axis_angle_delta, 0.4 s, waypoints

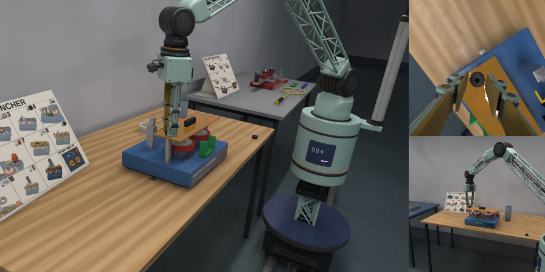R 834 -451 194, 0 0 -100, -66 -75 0, 37. Base. Camera 1726 73 570, -85 -38 -36, -44 89 9

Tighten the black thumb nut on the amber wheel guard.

rotation: 0.00 0.00 -1.00 11.9; gripper: 0.0
base: 0.0 0.0 0.0
